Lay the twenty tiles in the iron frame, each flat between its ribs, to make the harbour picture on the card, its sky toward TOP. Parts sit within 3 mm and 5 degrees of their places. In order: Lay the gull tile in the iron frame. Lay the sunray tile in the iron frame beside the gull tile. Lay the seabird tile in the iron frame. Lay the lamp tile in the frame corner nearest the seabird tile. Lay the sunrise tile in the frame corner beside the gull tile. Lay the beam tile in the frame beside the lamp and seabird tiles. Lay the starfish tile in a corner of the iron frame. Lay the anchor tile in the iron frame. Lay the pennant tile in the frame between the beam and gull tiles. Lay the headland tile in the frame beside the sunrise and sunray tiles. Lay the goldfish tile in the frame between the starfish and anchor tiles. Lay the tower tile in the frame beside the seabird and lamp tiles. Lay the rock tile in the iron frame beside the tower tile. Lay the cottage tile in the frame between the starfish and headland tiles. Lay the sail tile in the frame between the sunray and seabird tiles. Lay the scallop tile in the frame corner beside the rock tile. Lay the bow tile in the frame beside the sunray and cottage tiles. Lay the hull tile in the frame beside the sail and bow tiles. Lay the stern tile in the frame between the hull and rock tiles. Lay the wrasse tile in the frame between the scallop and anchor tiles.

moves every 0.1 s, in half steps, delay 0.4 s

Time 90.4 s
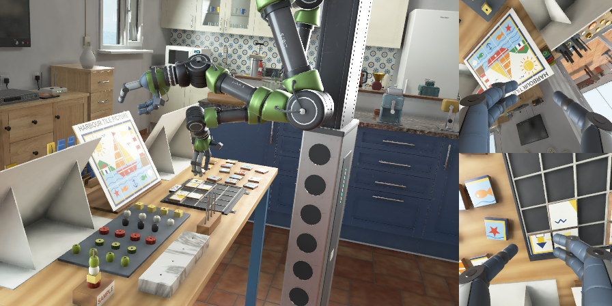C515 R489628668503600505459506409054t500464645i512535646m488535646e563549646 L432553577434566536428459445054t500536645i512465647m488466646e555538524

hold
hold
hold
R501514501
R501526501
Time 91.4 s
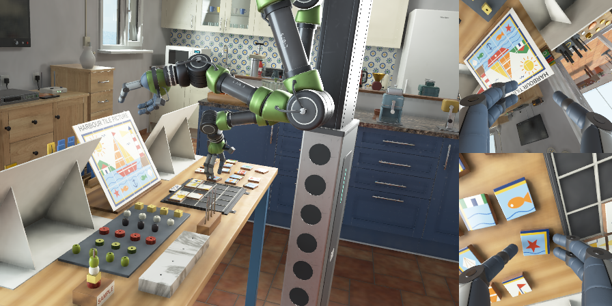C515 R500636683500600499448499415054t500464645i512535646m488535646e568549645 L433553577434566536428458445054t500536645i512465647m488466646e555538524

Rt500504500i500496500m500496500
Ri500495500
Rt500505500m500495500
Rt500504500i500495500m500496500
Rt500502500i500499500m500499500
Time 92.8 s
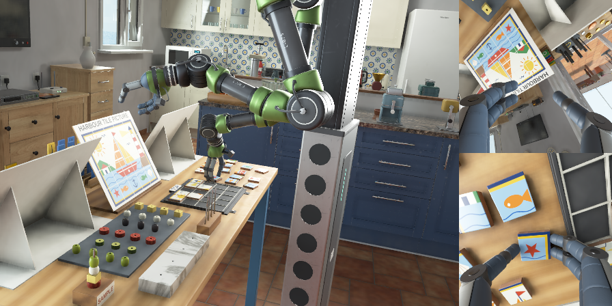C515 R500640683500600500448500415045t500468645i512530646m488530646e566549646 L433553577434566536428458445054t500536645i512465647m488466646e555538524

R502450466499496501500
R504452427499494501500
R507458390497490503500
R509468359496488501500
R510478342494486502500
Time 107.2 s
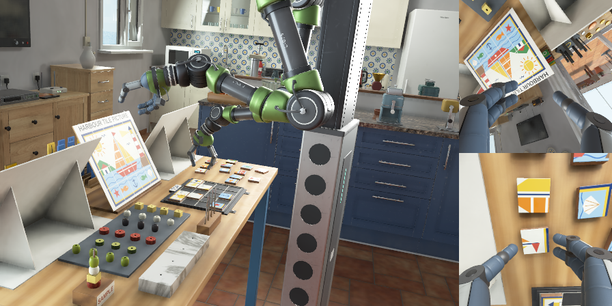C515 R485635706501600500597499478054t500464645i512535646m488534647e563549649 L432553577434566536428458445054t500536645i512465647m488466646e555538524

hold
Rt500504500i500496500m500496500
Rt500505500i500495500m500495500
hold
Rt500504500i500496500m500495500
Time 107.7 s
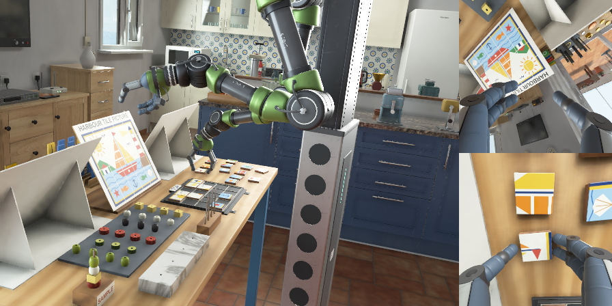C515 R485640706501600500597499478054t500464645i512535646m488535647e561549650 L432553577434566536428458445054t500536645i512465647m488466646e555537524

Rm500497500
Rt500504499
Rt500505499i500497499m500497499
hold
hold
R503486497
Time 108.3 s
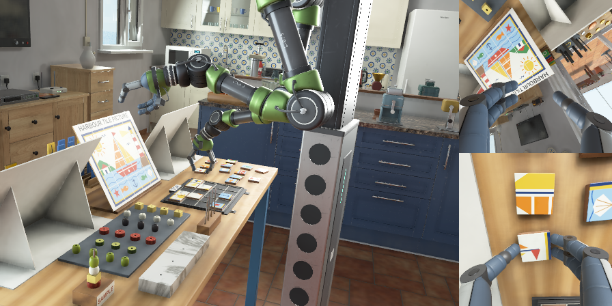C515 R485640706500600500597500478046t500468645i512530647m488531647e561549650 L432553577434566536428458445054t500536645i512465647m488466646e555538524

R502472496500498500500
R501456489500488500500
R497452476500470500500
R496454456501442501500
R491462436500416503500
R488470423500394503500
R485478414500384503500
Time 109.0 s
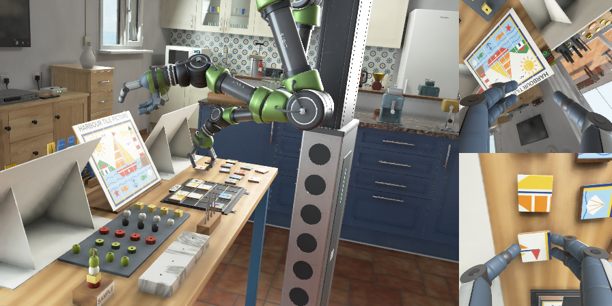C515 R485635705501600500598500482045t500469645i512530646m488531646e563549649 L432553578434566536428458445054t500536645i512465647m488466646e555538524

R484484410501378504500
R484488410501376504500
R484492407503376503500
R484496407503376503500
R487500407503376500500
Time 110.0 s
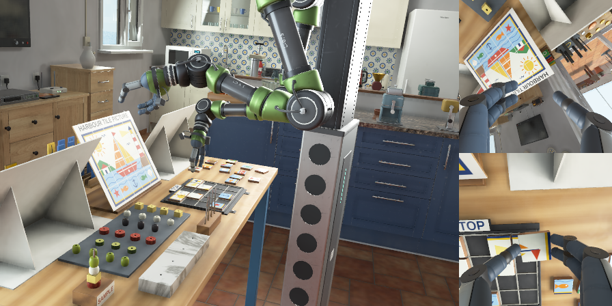C515 R480628673495600502525499597045t500469645i512530646m488531646e560549649 L432553577434566536428458445054t500536645i512465647m488466646e555538524

R487514413508386501500
R489516421508396501500
R494518439506420500500
R497518457504444499500
R499514477503468500500
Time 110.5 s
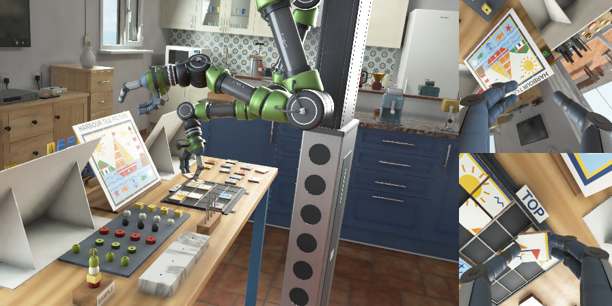C515 R476629651492600503431493572045t500469645i512530646m488531646e550548649 L432553577434566536428458445054t500536645i512465647m488466646e555538524

hold
R501502499500496500500
hold
hold
R501498499
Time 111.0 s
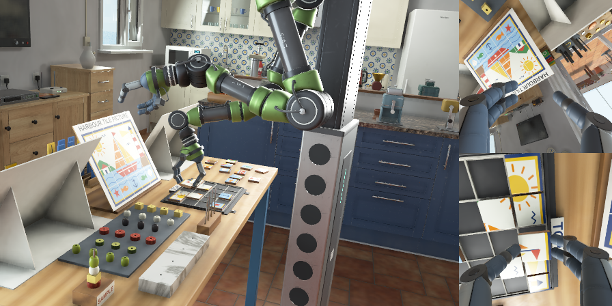C515 R474633641491600503405491530045t500469645i512530646m488531646e544547646 L432553577434566536428458445054t500536645i512465647m488466646e555538524

R501504499
R500516497501502499500
R500524497503504497500
R501526499
R503520500t500502500i500498500m500499500
R503510500t500501500i500499500m500499500
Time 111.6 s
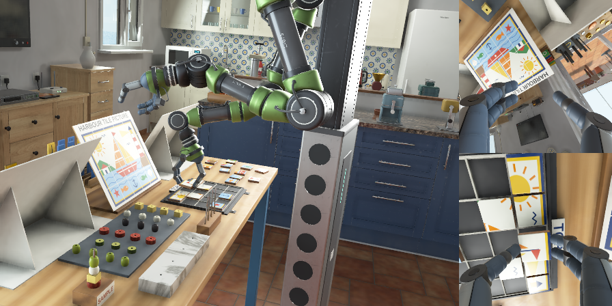C515 R474633641491600503405491530045t500469645i512530646m488531646e543547645 L432553577434566536428458445054t500536645i512465647m488466646e555538524

Rt500498500i500502500m500502500
Rt500497500i500503500m500503500
Ri500503500m500503500
hold
Rt500498500
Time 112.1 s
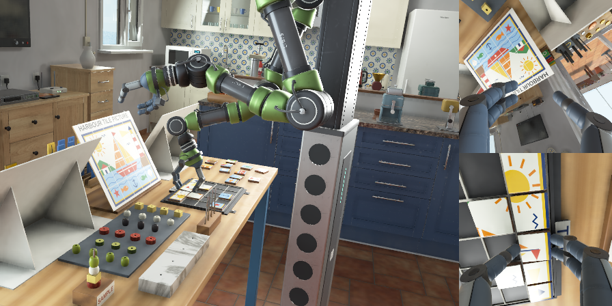C515 R474638640493600504405492531046t500468645i512530646m488531646e541546645 L432553577434566536428459445054t500536645i512465647m488466646e555538524

Rt500498500
Rt500497500
hold
hold
R503484500
R504470502499498501500
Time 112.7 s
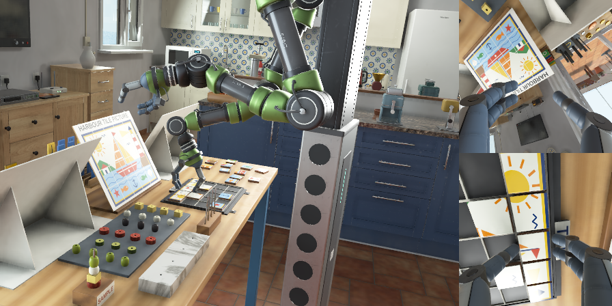C515 R474638640493600504405492531051t500466645i512534646m488534646e540546645 L432553577434566536428458445054t500536645i512465647m488466646e555538524

R508460515500494506500i500501500
R518460535502486511500
R533464567505474517500m500501500
R546472598507458517500
R558480625509444510500
R562486643513436499500
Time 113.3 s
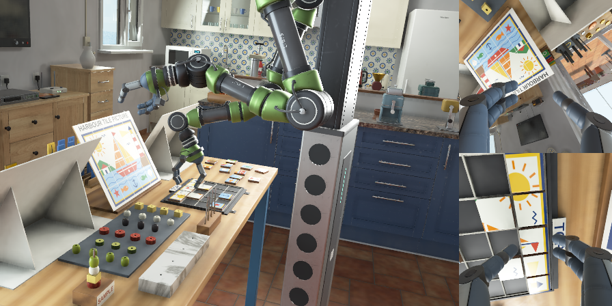C515 R475633642491600504405490529053t500464645i512534646m488534646e543547645 L432553577434566536428459445054t500536645i512465647m488466646e555538524

R563490653511434485500
R563494655507436475500
R564498657506438473500
R565500658504440478500
R565502658505438485500
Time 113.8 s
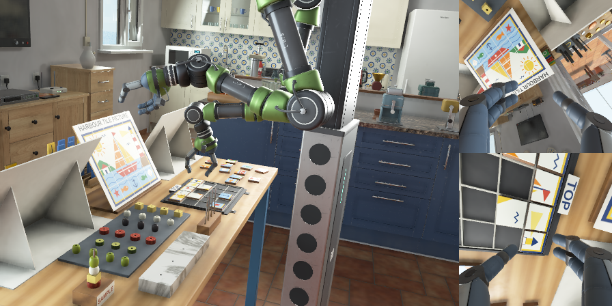C515 R485628665482598503402482494054t500464645i512534646m488535646e559549647 L433553577434566536428458445054t500536645i512465647m488466646e555538524

R567504657505436490500
R570506657503434495500
R568508659504434496500
R567510657504434496500
R566514656504434496500
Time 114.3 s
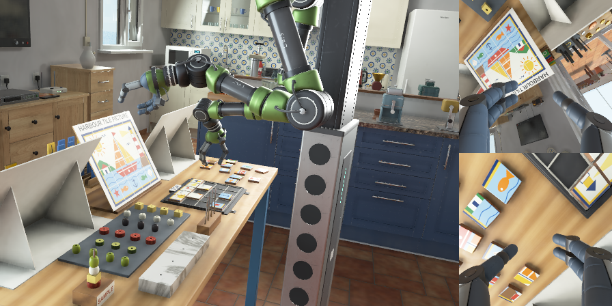C515 R498628699495600500414496450054t500464645i512534646m488535646e558549650 L432553577434566536428459445054t500536645i512465647m488466646e555538524

R563516650503438497500
R557518637503444497500
R544520608504456499500
R532520576503468500500
R519514542503482500500
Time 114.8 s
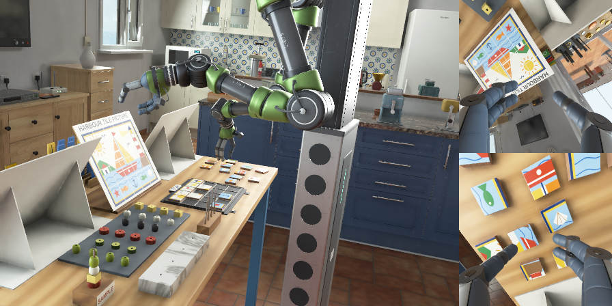C515 R512631732499600498447498415054t500464645i512534646m488535646e558549655 L432553577434566536428458445054t500536645i512465647m488466646e556538524

hold
hold
hold
hold
hold
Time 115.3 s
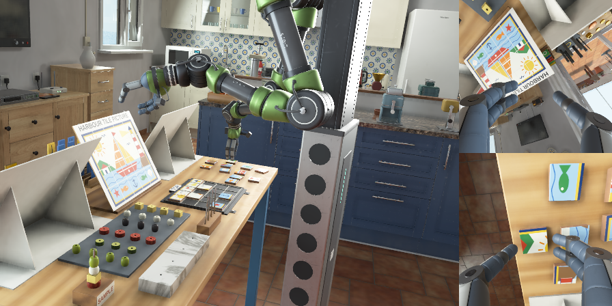C515 R520635751500600499471499404054t500464645i512534646m488535646e555547665 L432553578434566536428458445054t500536645i512465647m488466646e555538524

R500514500
R500526500
R499530499
R500524497
R500516497
hold
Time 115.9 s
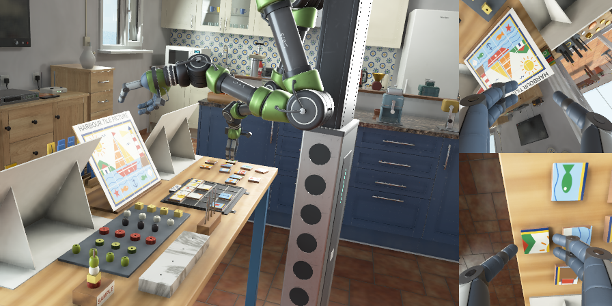C515 R520635751500600499472499404054t500464645i512534646m488535646e555547665 L432553578434566536428458445054t500536645i512465647m488466646e555538524

Rt500500501
Rt500504501i500496501m500496501
hold
Rt500505500i500495500m500495500
Rt500501500i500499500m500499500
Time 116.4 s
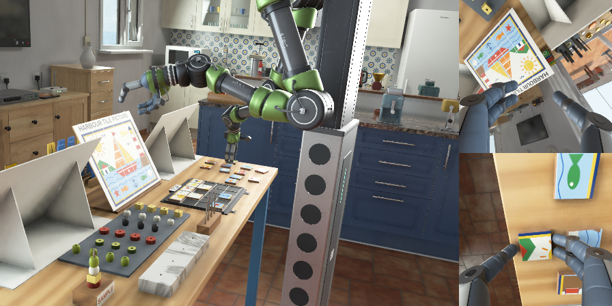C515 R520640752500600499471499404054t500464645i512534646m488535646e553546668 L432553578434566536428458445054t500536645i512465647m488466646e555538524

Rt500504499i500496499m500496499
Rt500505499i500496499m500496499
hold
hold
R503486497
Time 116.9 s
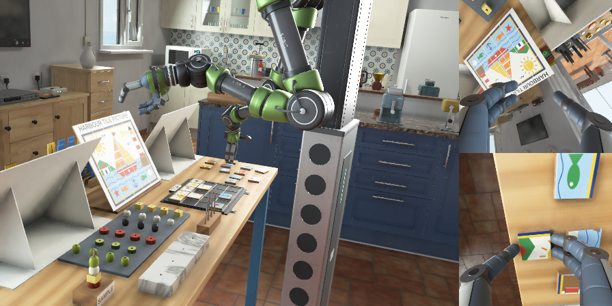C515 R520640752500600500472500404047t500467646i512531647m488531647e553546668 L432553577434566536428458445054t500536645i512465647m488466646e555538524

R502472496
R498458486500504500500
R492456467501510501500
R483460432500520503500
R473464403500530503500
R465470373501540504500
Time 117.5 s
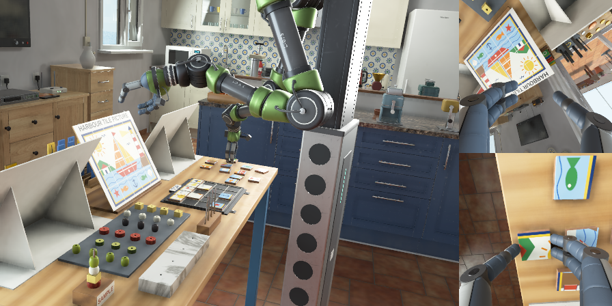C515 R520637751500600500471500404045t500468645i512530646m488530646e554546667 L432553578434566536428458445054t500536645i512465647m488466646e555538524

R459476354500546506500
R457484343500550506500
R456488341498552507500
R457492340497554505500
R457494340497554505500
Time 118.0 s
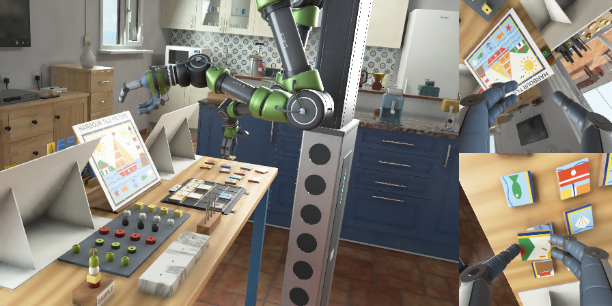C515 R516630737498600500456499410045t500468645i512530646m488530646e559549655 L432553578434566536428458445054t500536645i512465647m488466646e555538524

R456496339497552505500
R455498340497552508500
R456500339495548515500
R459502339494546521500
R459502339490546525500
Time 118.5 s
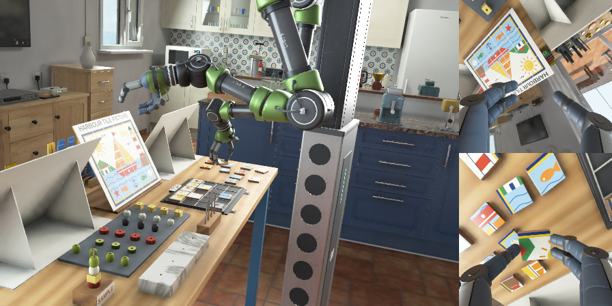C515 R506628703494600503426497433045t500468645i512530646m488530646e567549645 L432553577434566536428458445054t500536645i512465647m488466646e555538524

R457504340487550528500
R457506340483554523500
R456508339482556516500
R453508338483556505500
R453510338485556495500
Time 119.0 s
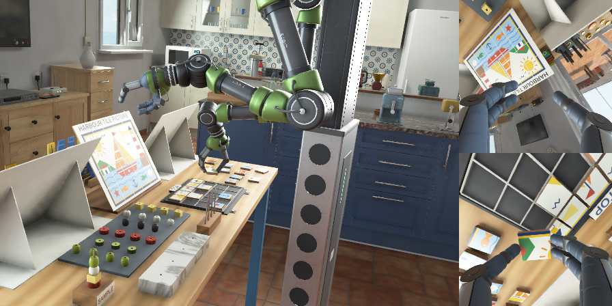C515 R495628665482598505407484467045t500468645i512530646m488530646e571549645 L432553577434566536428458445054t500536645i512465647m488466646e555538524

R454512346488550489500
R459516357490544485500
R469518386492534488500
R477518419493524495500
R489512454494514500500
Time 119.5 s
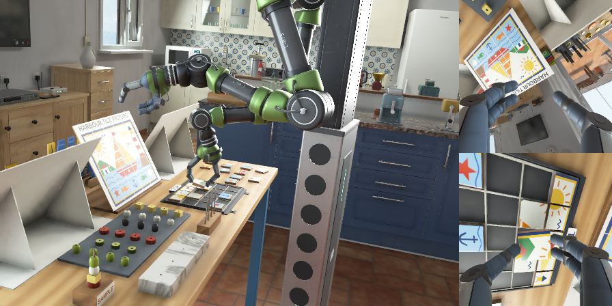C515 R485630631477597505403476508045t500468645i512530646m488530646e565549646 L433553577434566536428458445054t500536645i512465647m488466646e555538524

R496506480
hold
hold
hold
hold
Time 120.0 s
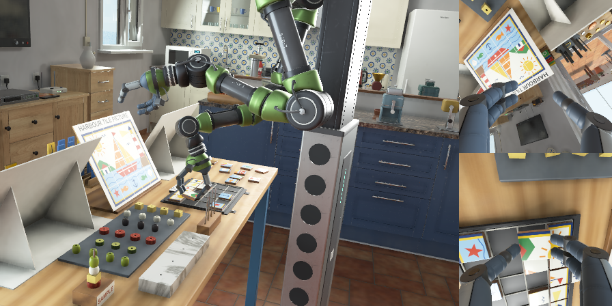C515 R480633612484598506406482528045t500468645i512530646m488530646e550548640 L432553577434566536428459445054t500536645i512465647m488466646e555538524

R501510501
R501520504
R501526504501500499500
R501522501t500503500i500498500m500498500
R503514500t500501500i500499500m500499500
Rt500499500i500501500m500501500
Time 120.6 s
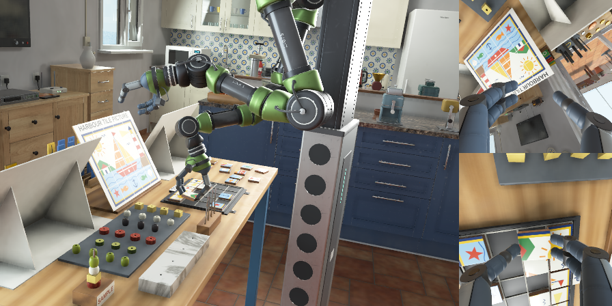C515 R479634612483598505406482529045t500468645i512530646m488530646e550548640 L432553577434566536428459445054t500536645i512465647m488466646e555538524

Rt500497500i500502500m500502500
Rt500496500i500503500m500503500
hold
hold
Rt500495501
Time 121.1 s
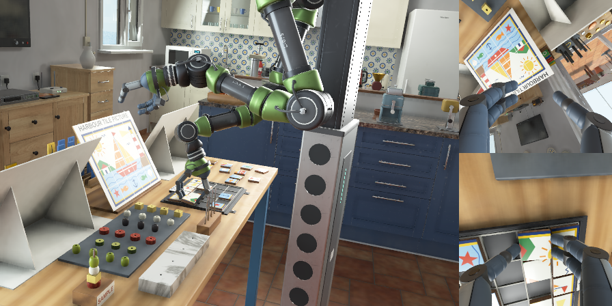C515 R479637612484599505406483529046t500469645i512531646m488531646e548547640 L432553577434566536428458445054t500536645i512465647m488466646e555537524

hold
Rt500494501
Rt500494501
Rt500493501
R503502500
Rt500493501
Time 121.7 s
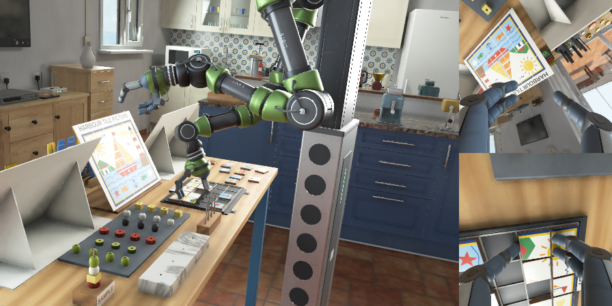C515 R479637612484599505406483529049t500468645i512534646m488534646e547547640 L432553577434566536428458445054t500536645i512465647m488466646e555538524

hold
R504494502
R504480502
R507466507
R513456521t500502500i500501500m500501500
R530458546t500504500
R546466577499502501500
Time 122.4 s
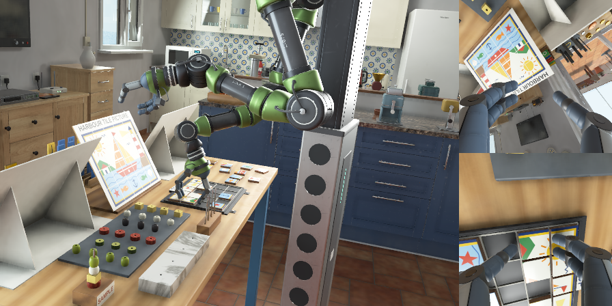C515 R479637612484599505406483529054t500463645i512534646m488534646e547547640 L432553577434566536428458445054t500536645i512465647m488466646e555538524

R566476607497502503500
R577486629498502504500
R586494640
R588500644503500500500
R588506644503500495500
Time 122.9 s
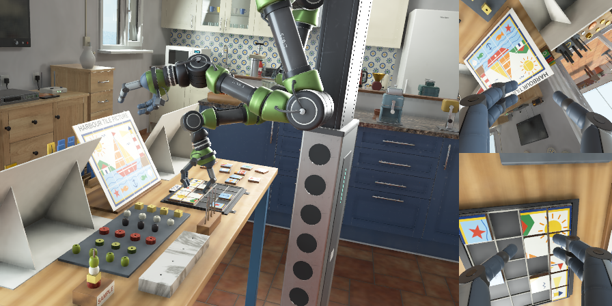C515 R483629619484599505406483529054t500463646i512534646m488534646e556549643 L432553577434566536428459445054t500536645i512465647m488466646e555538524

R585512644503498492500
R584518640502498487500
R581524637501498483500
R569528618500500482500
R553530590500500484500
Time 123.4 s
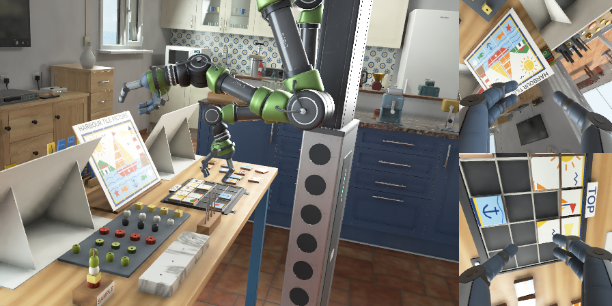C515 R502628651483599504406483530054t500464646i512534646m488534646e577549645 L433553577434566536428458445054t500536645i512465647m488466646e556538524

R533524556499500490500
R517516528
R506506510502500496500
hold
hold
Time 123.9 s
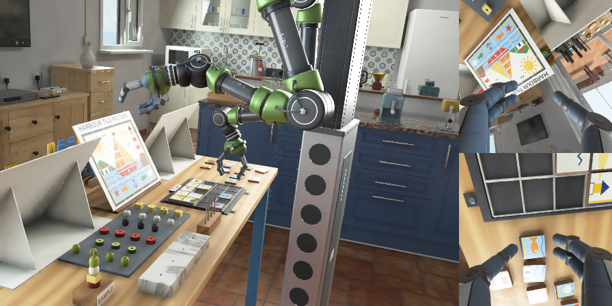C515 R516633675493600502405492530054t500464646i512534646m488534646e576549640 L433553577434566536428458445054t500536645i512465647m488466646e555538524

hold
R501514501497500497500
R500526503496502493500
R500530503
R500526500
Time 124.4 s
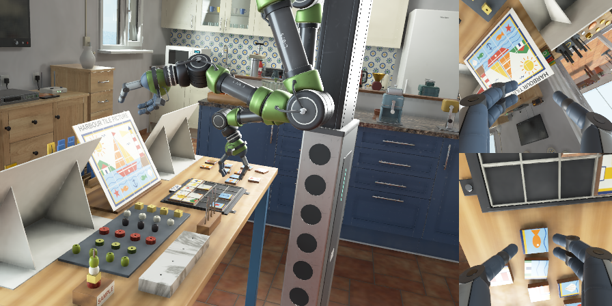C515 R518635678496600502405495530054t500464646i512534646m488534646e574549641 L433553577434566536428458445054t500536645i512465647m488466646e555538524

R501516499
R501508499
hold
Rt500504500i500496500m500496500
Rt500505500i500495500m500495500
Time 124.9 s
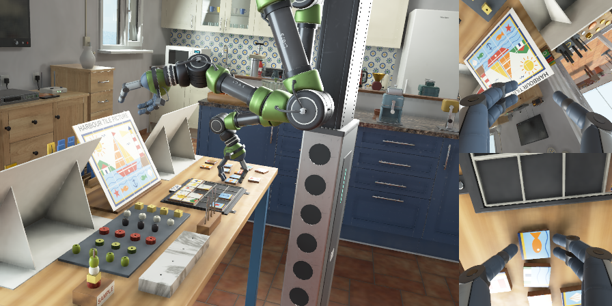C515 R518640679499600501405499530054t500464646i512534646m488534646e570549643 L432553578434566536428458445054t500536645i512465647m488466646e555538524

hold
Rt500505500i500496500m500496500
Rt500503500i500498500m500498500
Rt500505499i500497500m500497500
hold
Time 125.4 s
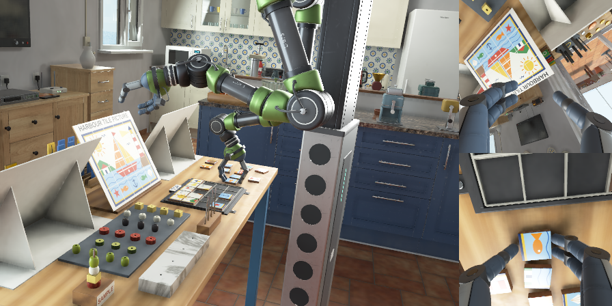C515 R519640679500600501405500530050t500465646i512532646m488532646e570549643 L433553577434566536428458445054t500536645i512465647m488466646e555538524

Rt500506499
Rm500497499
Ri500497499
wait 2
R500488500501498504500
R500470497502498506500
R501454486505498509500
R496446466505498512500
R489450427503500513500
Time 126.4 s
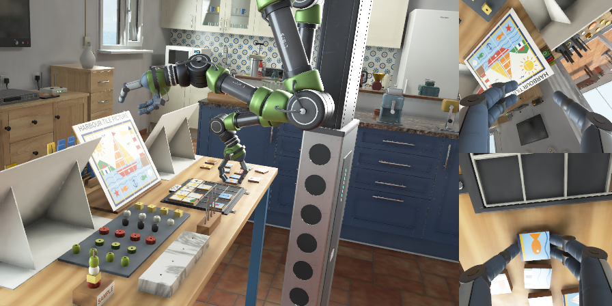C515 R519640679500600501405499530045t500467645i512529646m488529646e570549643 L433553577434566536428458445054t500536645i512465647m488466646e555538524

R483456390502502514500
R477470360498504510500
R476482343494504505500
R472494335492504497500
R471504334488504489500
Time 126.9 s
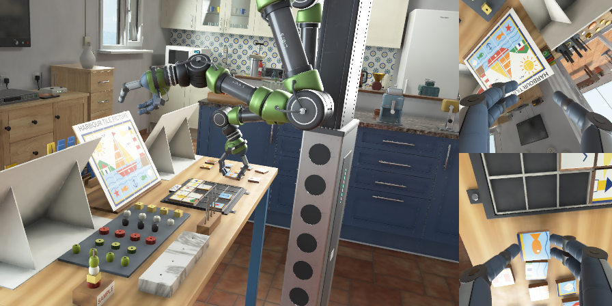C515 R517632673493600503405492529045t500468645i512529646m488529646e578548640 L432553577434566536428458445054t500536645i512465647m488466646e555538524

R470512339490502482500
R472520351491498478500
R478526381494496478500
R485528414497496484500
R492520451
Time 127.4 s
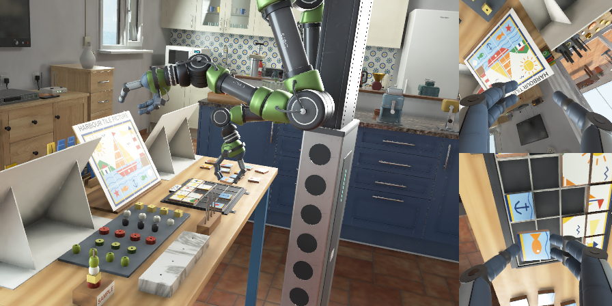C515 R512628641491600502406491532045t500468645i512529646m488529646e583548646 L433552577434566536428458445054t500536645i512465647m488466646e555538524

R497510479497500497500
hold
R500500500497500500500
hold
hold
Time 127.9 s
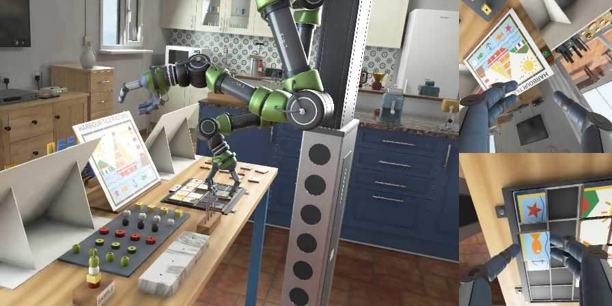C515 R507633617504600499405504530045t500468645i512529646m488529646e567549646 L432553577434566536428459445054t500536645i512465647m488466646e555538524

R500512500503500500500
R500522500506500500500
R500528500
R501524501t500503500i500498500m500497500
Rt500501500i500499500m500499500
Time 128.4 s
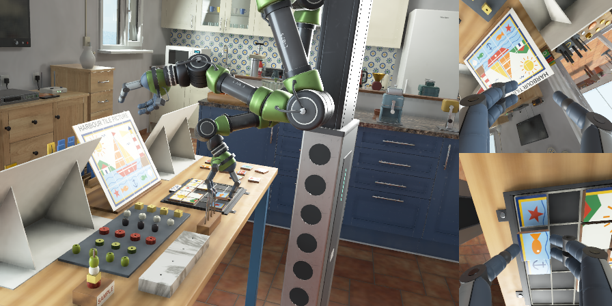C515 R507633617505600498405505530045t500468645i512529646m488529646e566549646 L432553577434566536428458445054t500536645i512465647m488466646e555538524

Rt500499500i500501500m500501500
R501502499t500498500i500502500m500502500
Rt500496500i500503500m500503500
hold
Rt500499500i500503500m500503500
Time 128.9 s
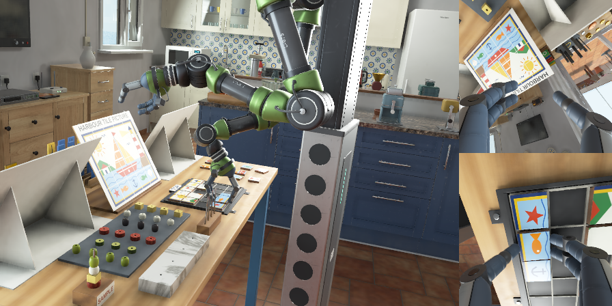C515 R507638617505600500405504530045t500467645i512530646m488530646e564549645 L432553577434566536428458445054t500536645i512465647m488466646e555538524

hold
hold
hold
R501484501
R503468503
R509456516498500504500i500501500m500501500
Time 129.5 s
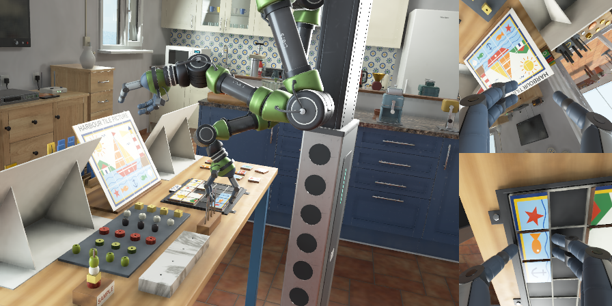C515 R507638617505600500405504530052t500464645i512534646m488534646e564549645 L432553577434566536428458445054t500536645i512465647m488466646e555538524

R521456535498502510500
R540462572499504517500t500499500
R556470605500504521500
R568480632504500520500
R576490646507496517500
R579498652511492512500
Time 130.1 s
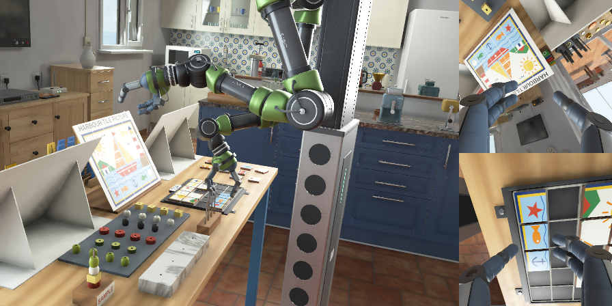C515 R508632619502600500405502531053t500464645i512534646m488534646e569549647 L432553577434566536428459445054t500536645i512465647m488466646e555538524

R577504653511490506500
R577508653510490496500
R577512653508490491500
R574518650502494485500
R571524643497498481500
